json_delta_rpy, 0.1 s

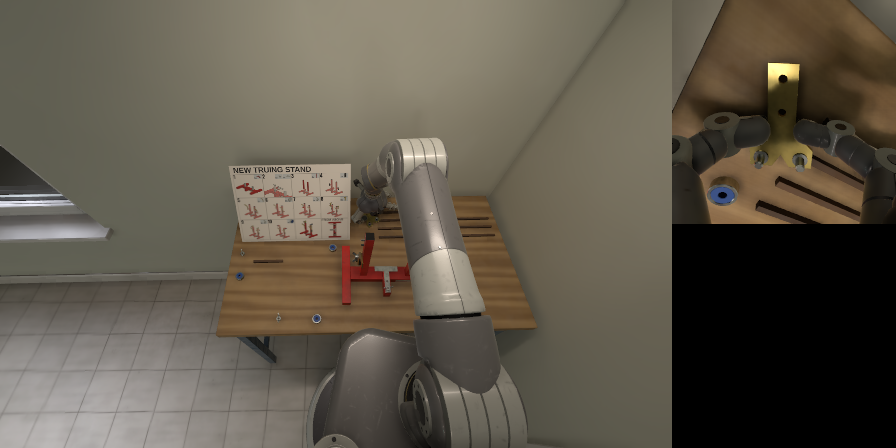R 704 187 8, 12 0 -99, 70 -71 8, 18, tips 0 -24 158, 30 124 157, 0 18 160, -30 120 161. Base. Camera 9 172 981, 54 12 -83, 22 -98 0

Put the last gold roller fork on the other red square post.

{"arm": {"grip": 0.01, "thumb": {"thumb_x": 0.0, "thumb_y": 1.3, "thumb_z": -0.8}, "ring": {"ring_x": 0.0, "ring_y": -3.3, "ring_z": 3.3}}}
